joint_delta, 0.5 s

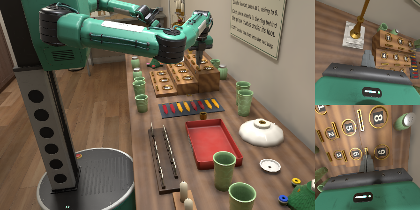R joints 78 21 -80 83 83 -85 -29, 645 -24 903, 0 18 -98, 100 -1 0, 1. L joints 84 83 -95 125 -122 41 -123, 562 356 945, 66 -26 -70, -8 -96 27, 0. Torso joints 601. Base. Camera 304 -1229 1313, 9 89 -46, 99 -14 -6

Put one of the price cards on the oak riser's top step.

R499493488493489493502499 L500499500499500500500501 B500500500
